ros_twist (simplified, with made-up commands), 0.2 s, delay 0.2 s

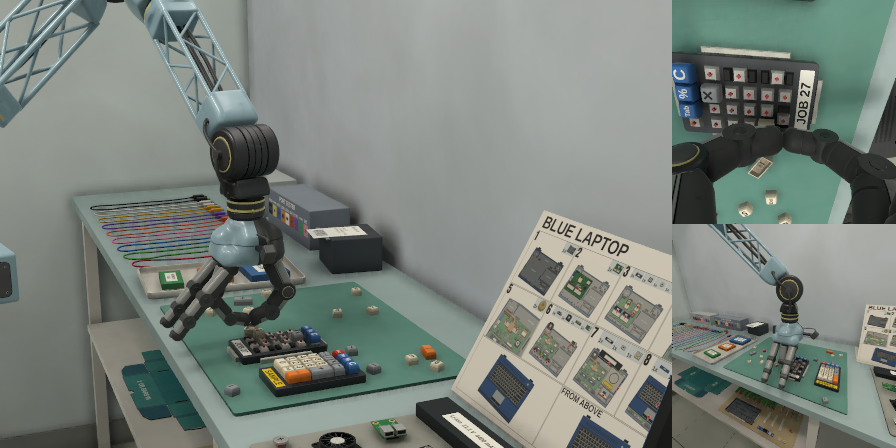R 478 -315 52, 0 1 -100, -98 19 0, 0, tips 0 -12 158, 30 123 158, 0 8 160, -30 124 157. Camera -206 -1581 561, 54 81 -24, 83 -56 -1

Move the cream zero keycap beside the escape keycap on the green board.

twist: {linear: {x: 0.001, y: 0.001, z: -0.002}, angular: {x: -0.01, y: 0.01, z: 0.01}}
gripper: {position: 0.005}
thumb: {thumb_x: 0.000, thumb_y: -0.043, thumb_z: 0.007}
index: {index_x: 0.000, index_y: 0.013, index_z: -0.009}
middle: {middle_x: 0.000, middle_y: 0.054, middle_z: 0.010}
ring: {ring_x: 0.000, ring_y: 0.012, ring_z: -0.010}
